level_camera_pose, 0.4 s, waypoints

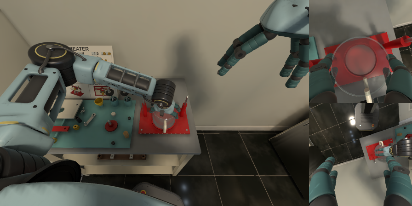R 219 163 221, 0 100 0, -95 0 30, 112, tips 19 -66 131, 19 66 131, -19 66 131, -19 -66 131. L 48 483 340, 9 93 35, 97 0 -26, 112, tips 19 66 130, 19 -67 130, -19 -64 131, -19 64 131. Base. Camera 583, 0 78 63, 100 0 0
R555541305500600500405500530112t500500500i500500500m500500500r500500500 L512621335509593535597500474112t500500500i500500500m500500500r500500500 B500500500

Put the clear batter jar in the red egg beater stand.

Lt500506498i500494498m500494498r500506498
